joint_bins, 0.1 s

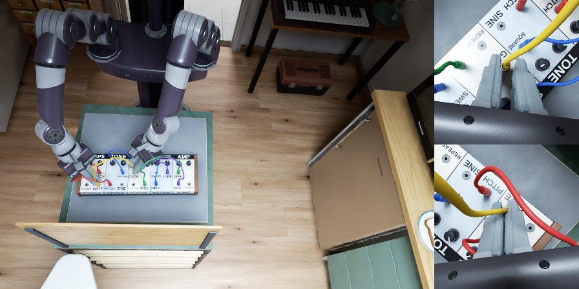R joints 7 44 -7 98 46 37 87, 582 -152 94, 32 40 -86, 78 -63 0, 6. L joints -16 40 -7 108 60 23 90, 536 -28 96, 33 -44 -83, -80 -60 1, 16. Torso joints 691. Base. Camera 925 106 1111, -43 13 -89, 1 99 14

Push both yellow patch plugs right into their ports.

128 128 128 128 128 128 128 45 128 128 128 128 128 128 128 44 128 128 128 128
